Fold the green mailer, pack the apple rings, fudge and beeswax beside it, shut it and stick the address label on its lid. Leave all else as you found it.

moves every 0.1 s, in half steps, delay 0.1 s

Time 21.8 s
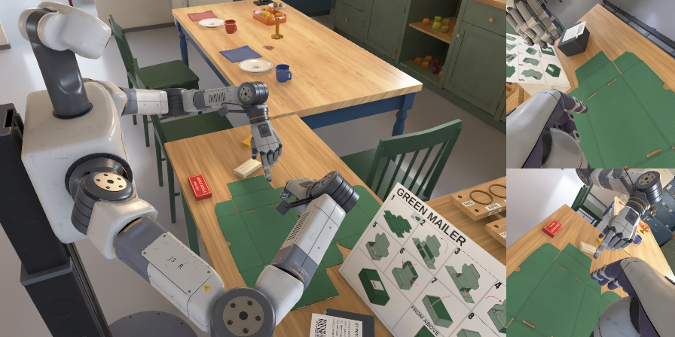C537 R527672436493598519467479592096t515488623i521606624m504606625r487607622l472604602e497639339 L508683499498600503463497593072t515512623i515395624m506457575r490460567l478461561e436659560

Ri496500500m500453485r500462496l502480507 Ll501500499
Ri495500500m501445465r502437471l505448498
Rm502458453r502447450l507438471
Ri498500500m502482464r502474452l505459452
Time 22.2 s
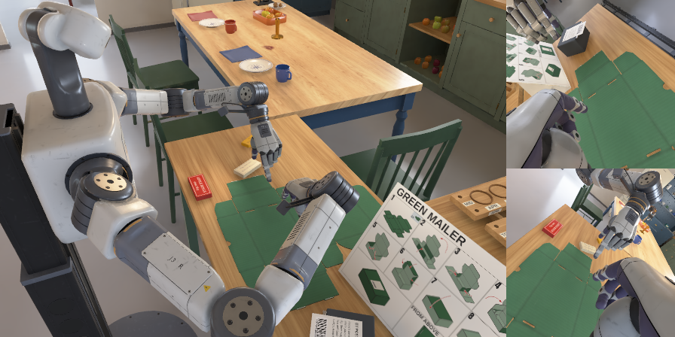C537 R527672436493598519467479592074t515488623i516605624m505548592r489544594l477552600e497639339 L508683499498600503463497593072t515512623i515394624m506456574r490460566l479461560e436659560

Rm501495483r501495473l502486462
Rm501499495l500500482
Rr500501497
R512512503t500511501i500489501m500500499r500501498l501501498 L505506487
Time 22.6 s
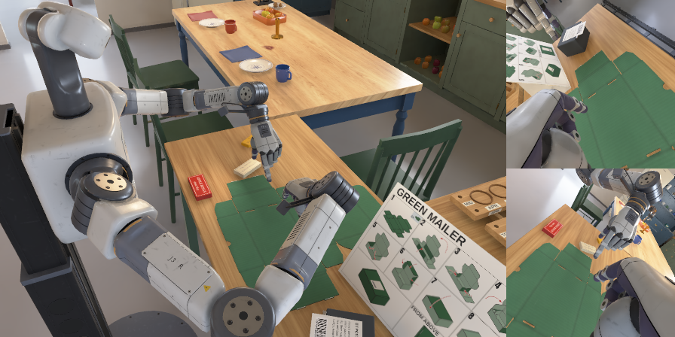C537 R527672436493598519467479592072t515488623i515605624m506544575r490540567l478538561e497639339 L508683499498600503463497593072t515512623i515394624m506456574r490460566l479461560e436659560

R536532508 L514514463
R560556513t500513501i500487500 L523526438
R576570515t500510497i499487489 L531536421
R583576516t500511490i500486484 L529552426
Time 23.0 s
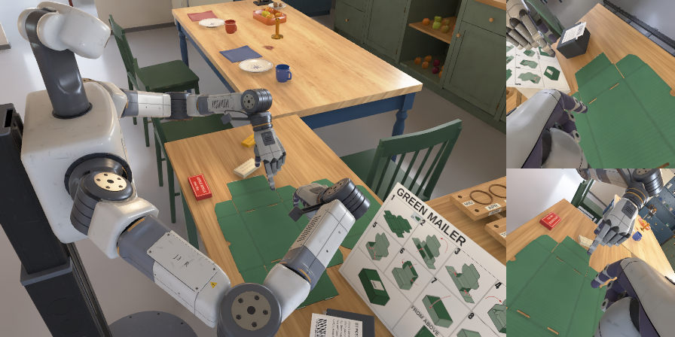C537 R537681438493598519467479592048t515503624i515588623m506543574r490541566l479539560e501644346 L512687488498600503463496593072t515512623i515394624m506456574r490460566l479461560e442661554

R583578516t501513483i501489485 L520570446
R572582515i501497493e525528563 L509580470
R554594514t500504492i501498498e516532556 L503574488501500497500
R534594507t499501500i500499499e506534543 L501552497
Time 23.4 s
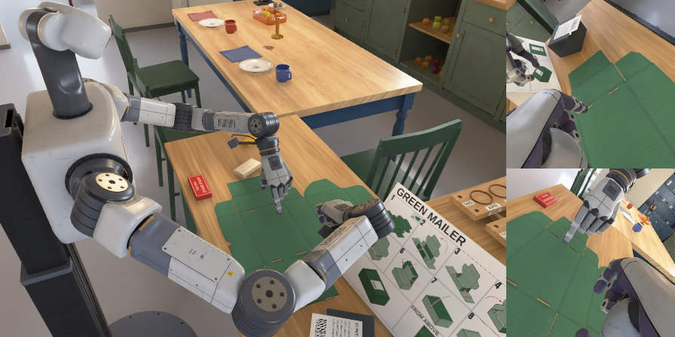C537 R552699441492598519467479592030t516515608i516578609m506543574r490541566l479539560e506651359 L515702480498600504463496593072t515512623i515394624m506456574r490460566l479461560e444668547

R514586503t500505500i501494497m500500498r500500498l500500498e497534528 L500524500
R504560498t500503499i500498499m500500499r500499500l500500499e495522513
Rt500500498i499501500m500500501r500500501l500500501
R500506500i499503501m500500501r500500501l500500501
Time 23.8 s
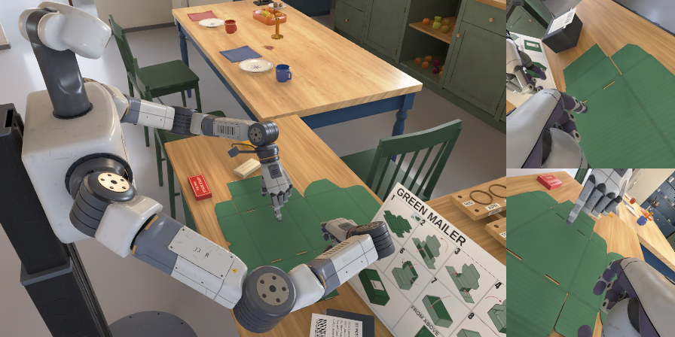C537 R554712442493598519467479592026t516518607i516575607m506543573r490540566l479539559e505656363 L515705480499600504463496593072t515512623i515394624m506456574r490460566l479461560e443669547

Rm500500501
R500500500
R501502502 L500504500
R500522504 L501528497
R497542508 L501554497
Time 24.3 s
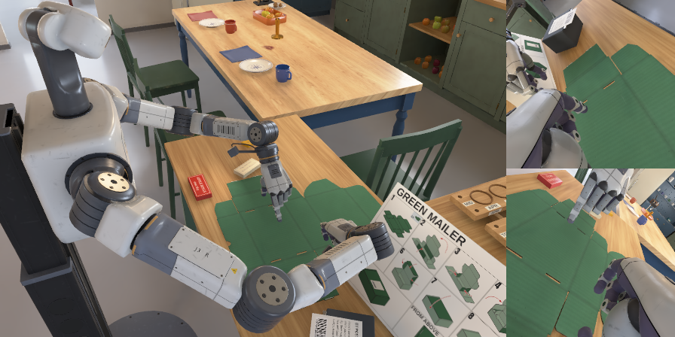C537 R554712442493598519467479592028t516517607i516576607m506543574r490540566l479539560e505656364 L515706480499600504463496593072t515512623i515394624m506456574r490460566l479461560e442670547

R496536506 L501574497
L502576499
L499562498
L499542498
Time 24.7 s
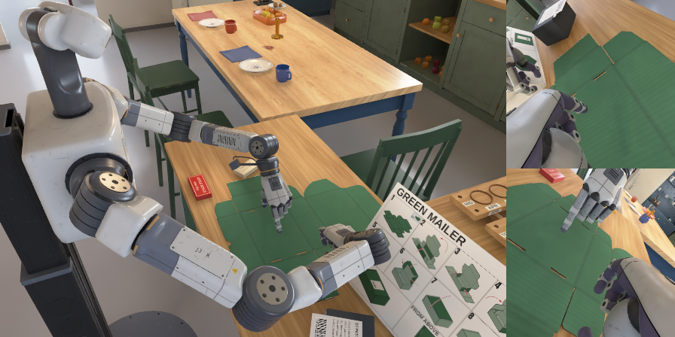C537 R553718443493598519467479592028t516517607i516576607m506543574r490540566l479539560e505658365 L515720480499600504463496593072t515512623i515394624m506456574r490460566l479461560e440675544

R500500500 L500532500
L500528500
L498524501
hold
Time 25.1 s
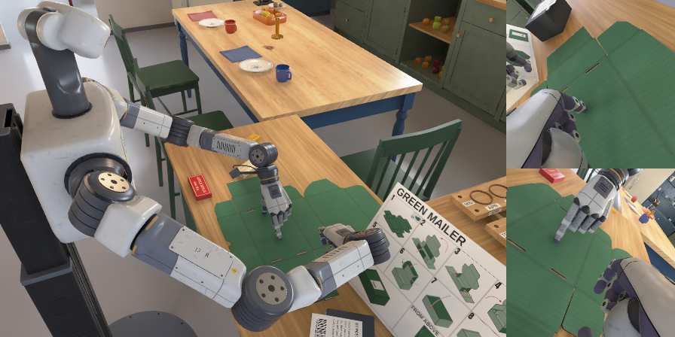C537 R553717443493598519467480592028t516517607i516576607m506543574r490540566l479539560e505658365 L515724480501600502463498593072t515512623i515394624m506456574r490460566l479461560e439677543

hold
hold
hold
R506502499
R508504499
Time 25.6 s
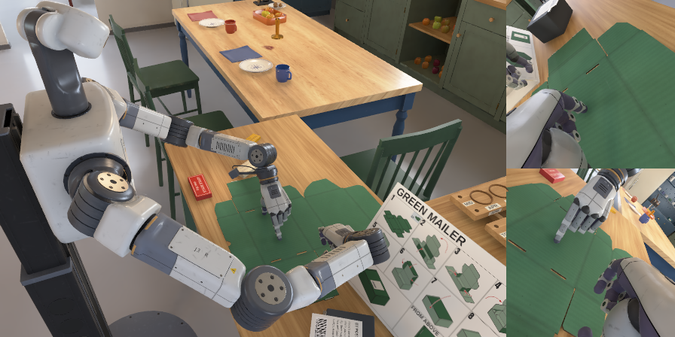C537 R553717443493598519467480592028t516517607i516576607m506543574r490540566l479539560e505659365 L515724480501600501463499593073t515513623i515394624m506456574r490460566l479461560e439677543

hold
Lt501498500
Lt501498501
hold
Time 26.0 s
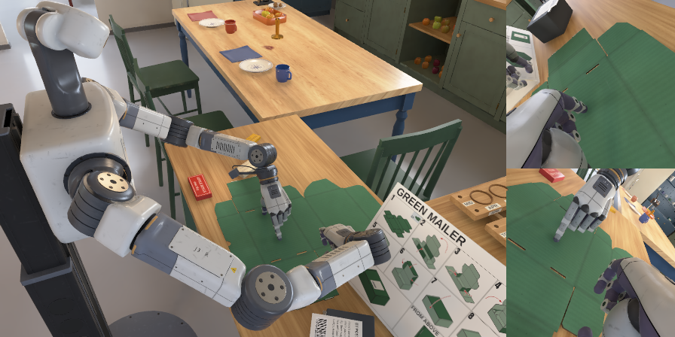C537 R554718443493598519467480592028t516517607i516576607m506543574r490540566l479539560e505659366 L515724480501600501463499593073t515513623i515394624m506456574r490460566l479461560e439677543

R503506501
R502520504
R501536508
R500542509
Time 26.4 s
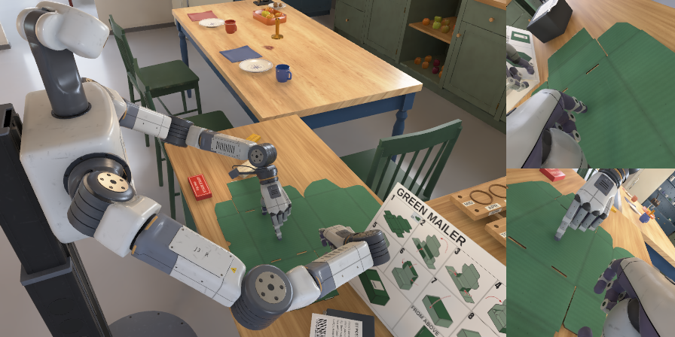C537 R553721443493598519467480592028t516517607i516576607m506543574r490540566l479539560e505660367 L515724480501600501463499593073t515513623i515394624m506456574r490460566l479461560e439677543

R501542506
R503532501 Lt500497501i499501500
R503522501
R502512505
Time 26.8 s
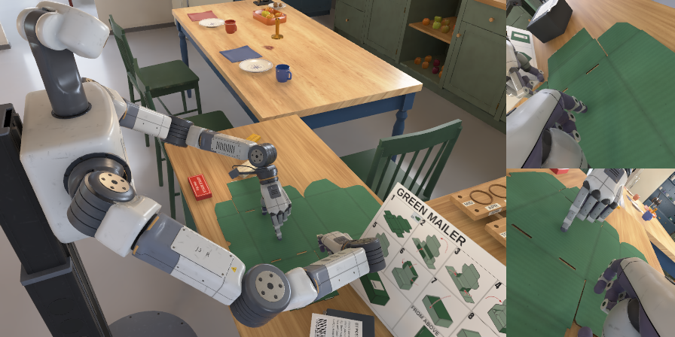C537 R553727444493598519467479592028t516517607i516576607m506543574r490540566l479539560e504663370 L515724480501600501464499593073t515513623i515394623m506456574r490460566l479461560e439677543

R500506509 Lt501497501
R500504511
R500504509
R501498506t500501500 Li500502501
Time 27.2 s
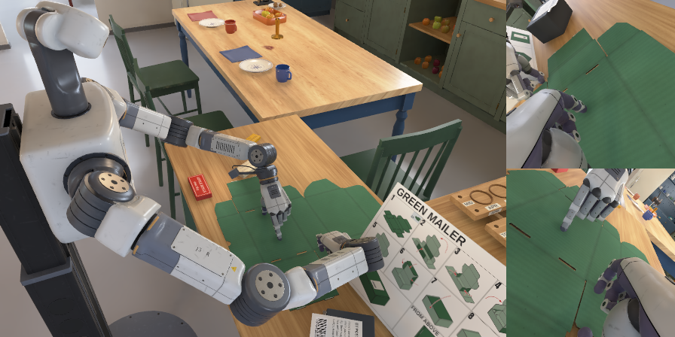C537 R553727446493598519467480592029t516516607i516576607m506543574r490540566l479539560e504663371 L515724480501600501464499593073t515513623i515394623m506456574r490460566l479461560e439677543

R501488506
R500470509e505482487
R497454514
R493446525t500503498 Li500501500
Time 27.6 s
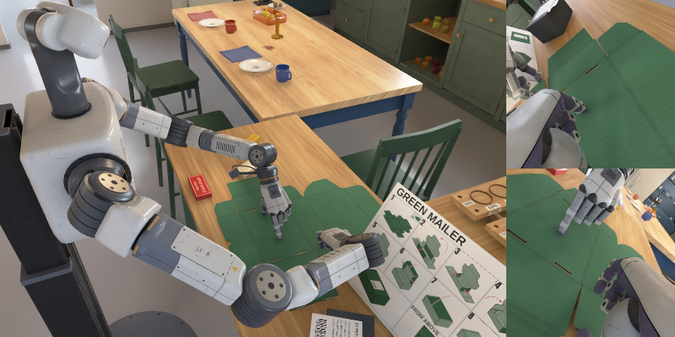C537 R552722446494598519467480592030t516515608i516576607m506543574r490540566l479539560e505660368 L515724479501600501464499593073t515513623i515395624m506456574r490460566l479461560e439677543

R493450529 Lt501496501
R501482506t500503498
R510518478t500502499
R515542465t499500500 Li501500500
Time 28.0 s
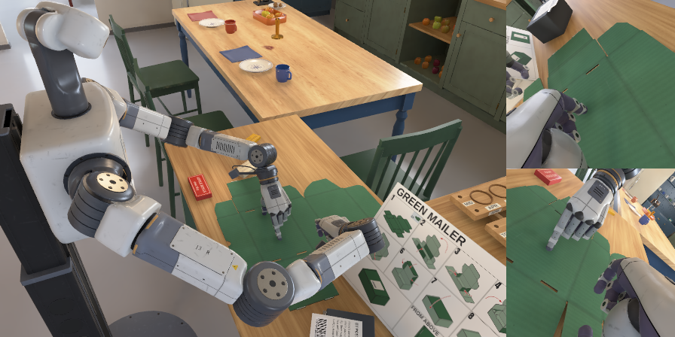C537 R552717447493598519467480592026t516519606i516577607m506543574r490540566l479539560e506659367 L515724479501600501463499593072t515513623i515395624m506456574r490460566l479461560e439677543

R514548472t500498500 Lt501496501
R506544493t500498501 Li501500500
R500534511 Lt501496501i500499500
R495518524 Lt501496501
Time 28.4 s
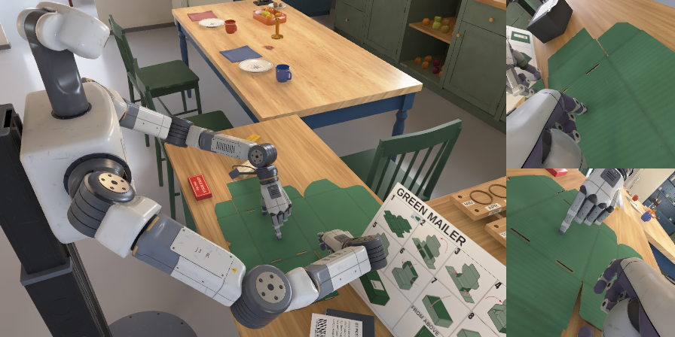C537 R553725445493598519467479592028t516517607i516576607m506543574r490540566l479539560e505662370 L516724479501600501463499593072t515512623i515395624m506456574r490460566l479461560e439677543

R492504532
R497482532e508490508
R504464533e512480508
R506456539e515480513
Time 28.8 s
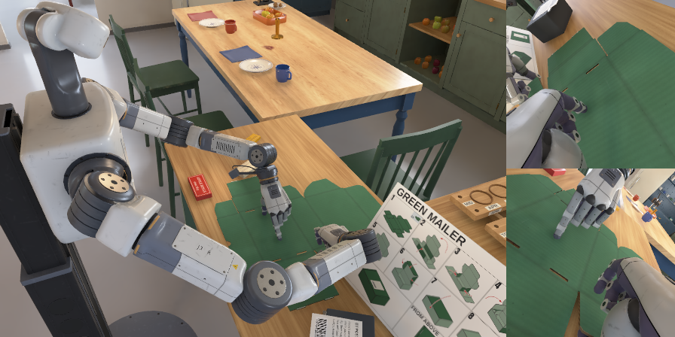C537 R552722451493598519467480592028t516516607i516577607m506543574r490540566l479539560e506661372 L515724480501600501463499593072t515512623i515394624m506456574r490460566l479461560e439677543

R503460551e514484522
R500472561t500501499e513490534
R498486566e509496542
R493498564e506502543
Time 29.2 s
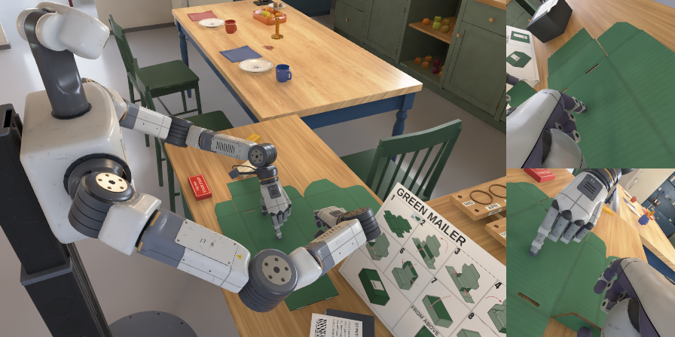C537 R551716463493598519467480592028t517517607i516577607m506543574r490540566l479539560e509659378 L515724480501600501463499593072t515512623i515394624m506456574r490460566l479461560e439677543

R488510558e501506537
R485522550t499500500e499510533
R486532543t499500500e497514532
R491538534e494516531 Lt500496500
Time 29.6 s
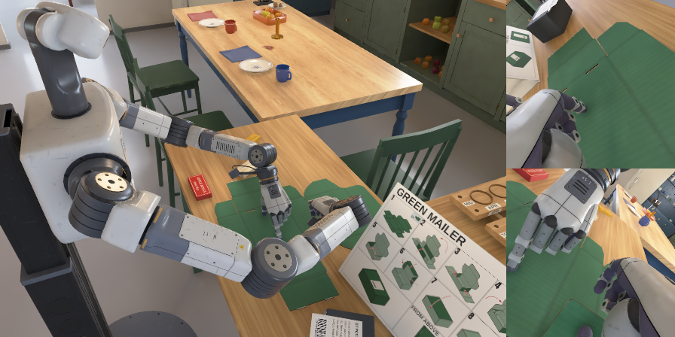C537 R548719473493598519467480592028t516517607i516577607m506543574r490540566l479539560e509661386 L515724480501600501463499593072t515511623i515394623m506456574r490460566l479461560e439677543

R495536524e491516526 Li500502500
R498526512e495510513
R502508504 Lt501496501i501502501
R508482488
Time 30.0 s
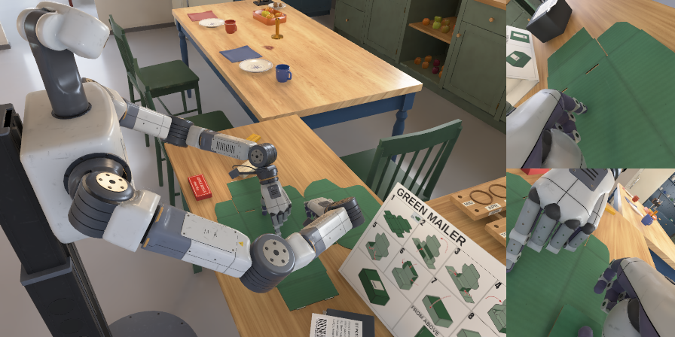C537 R547723477493598519467480592028t516517606i516577607m506543574r490540566l479539560e508663389 L515724479501600502464499593070t515511622i515395624m506456574r490460566l479461560e439677543

R512456477
R515430465
R516418461 Lt500497501
R509430466
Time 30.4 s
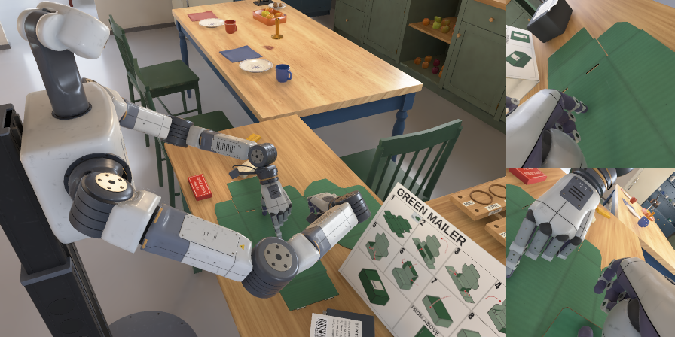C537 R549710470494598519467480592028t516517606i516577607m506543574r490540566l479539560e510658381 L516724480501600502463499593070t516510623i516394624m506456574r490460566l479461560e439677543

R500454476501500502500e505474465 Li500501501
R499480487
hold
R503504501
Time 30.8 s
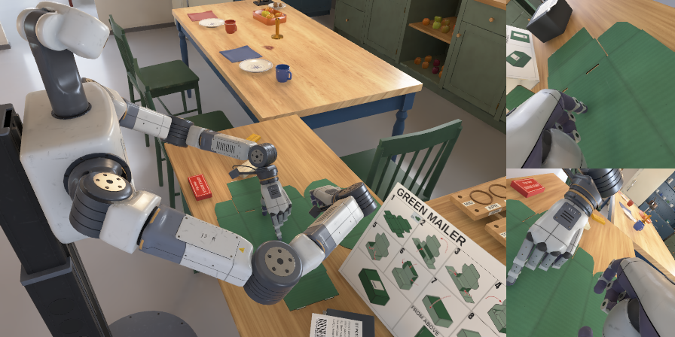C537 R549704467493598520467479592028t516517606i516577607m506543574r490540566l479539560e510654376 L516724479501600502463499593070t515510623i515395624m506456574r490460566l479461560e439677543

hold
hold
hold
hold
hold
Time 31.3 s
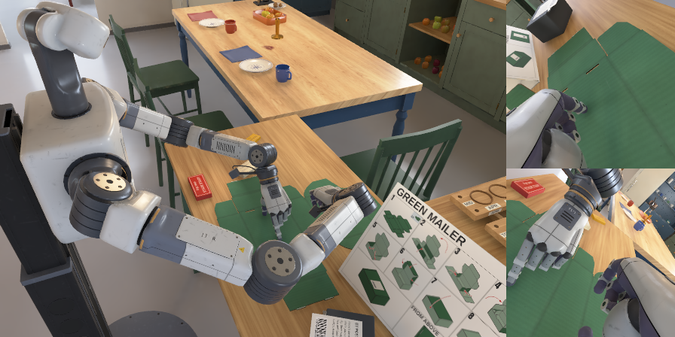C537 R549704467493598520467479592028t516517606i516577607m506543574r490540566l479539560e510654377 L516724480501600502463499593069t515510623i515395624m506456574r490460566l479461560e439677543

Li500501500
Lt500498500
R494502487
R479502461
R460506434
R442510423
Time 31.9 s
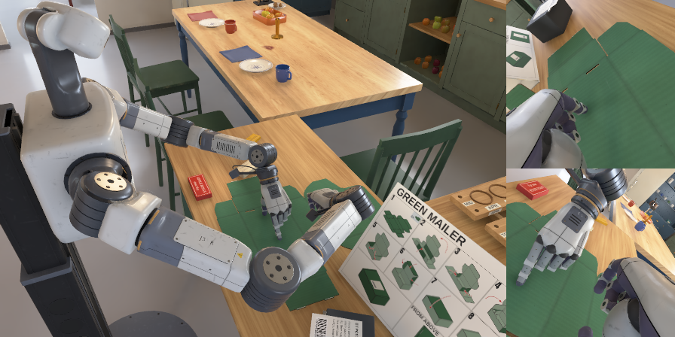C537 R544704460493598520467479592028t516517606i516577607m506543574r490540566l479539560e508655368 L516724479501600502463499593070t516510623i515395624m506456574r490460566l479461560e439677543

R429512422
R420514426e454488400 Li500499500
R419518429
R418520431
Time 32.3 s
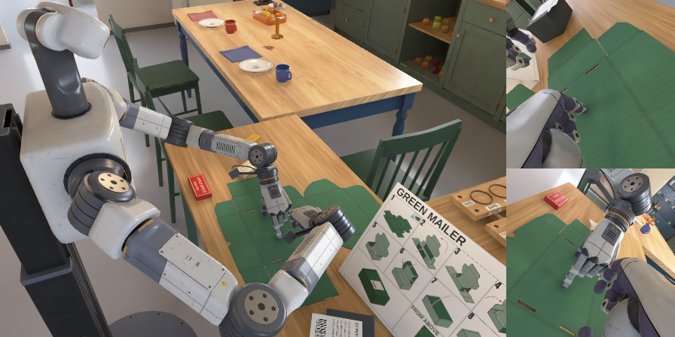C537 R528706445494598520467479592028t516517606i516577607m506543574r490540566l479539560e498653347 L515724479501600502463499593070t515510623i515394624m506456574r490460566l479461560e439677543

R418520431
R417518429
R426532436
R444562452
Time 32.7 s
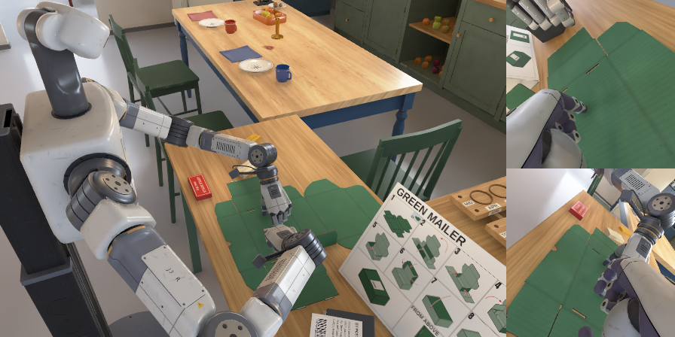C537 R511711431494598520467479592028t516517606i516577607m506543574r490540566l479539560e487649332 L515724480501600502463499593069t515509623i515394624m506456574r490460566l479461560e439677543

R465582470e481508486
R485580487
R499560498
R501538502
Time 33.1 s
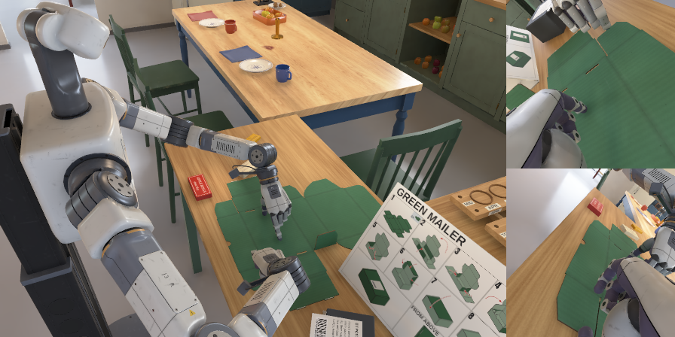C537 R505725427493598520467479592028t516517606i516577607m506543574r490540566l479539560e484652331 L515724480501600502463499593069t515509623i515394624m506456574r490460566l479461560e439677543

R502518504
R501508506
R500504511
R500504511
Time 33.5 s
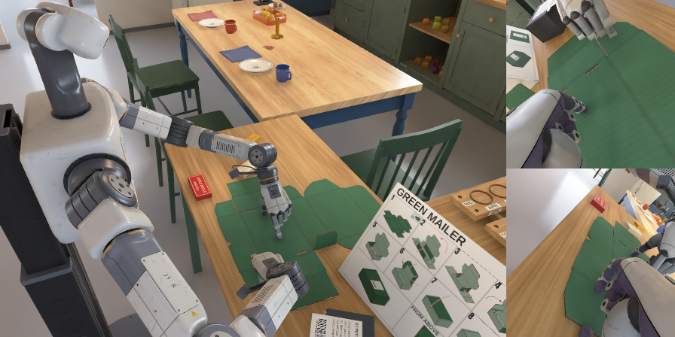C537 R505727428493598520467479592028t516517606i516577607m506543574r490540566l479539560e484653332 L515724480501600502463499593069t515509623i515394624m506456574r490460566l479461560e439677543

R501502508 Li500501500
R501494506 Li501501500
R499480507 Li501501500
R498462512t501501500
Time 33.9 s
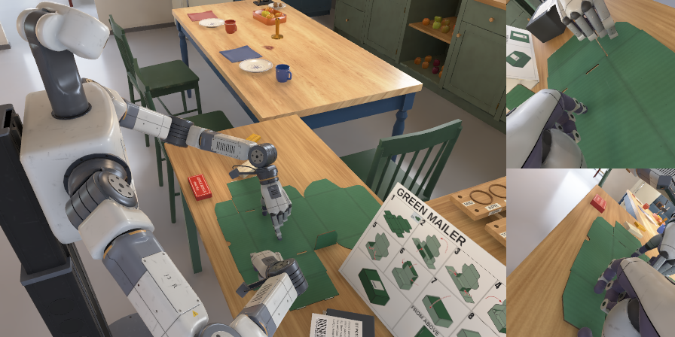C537 R505726429493598519467479592029t516516607i516577607m506543574r490540566l479539560e485653332 L516724479501600502463499593069t516510623i515396624m506456574r490460566l479461560e439677543

R497450519
R492446527
R494462520t500503498
R502494495
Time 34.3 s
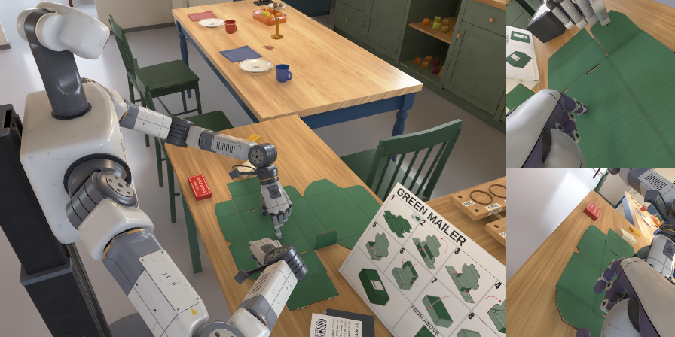C537 R504716432493598520467479592029t516516607i516577607m506543574r490540566l479539560e485650331 L516724479501600501463499593069t515510623i515396624m506456574r490460566l479461560e439677543

R512528473 Li500499499
R516546467t499500500 Li500498499
R513548479t499499500
R504538498 Li500497498
